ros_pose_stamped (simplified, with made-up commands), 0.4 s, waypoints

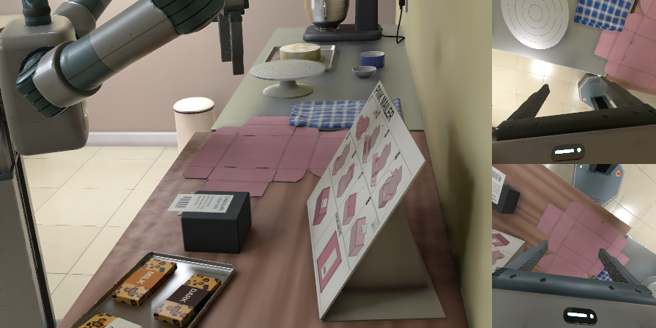R 487 -187 261, 0 0 -100, 0 100 0, 128. L 548 281 275, 0 0 -100, 0 -100 0, 128. Base. Camera 211 -1663 619, 18 91 -38, 97 -22 -6
right_pose: {position: {x: 0.4874, y: -0.1875, z: 0.2607}, orientation: {x: 0.000, y: -1.000, z: 0.002, w: 0.002}}
right_gripper: {position: 0.1280}
left_pose: {position: {x: 0.5480, y: 0.2811, z: 0.2754}, orientation: {x: 1.000, y: 0.001, z: -0.002, w: 0.002}}
left_gripper: {position: 0.1280}
base: {forward: 0.0000, left: 0.0000, turn_left: 0.000}

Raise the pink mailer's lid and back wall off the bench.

right_pose: {position: {x: 0.4866, y: -0.1898, z: 0.2607}, orientation: {x: 0.000, y: -1.000, z: 0.000, w: 0.001}}
left_pose: {position: {x: 0.5471, y: 0.2787, z: 0.2765}, orientation: {x: 1.000, y: 0.001, z: -0.001, w: 0.000}}
base: {forward: 0.0101, left: 0.0151, turn_left: 0.003}
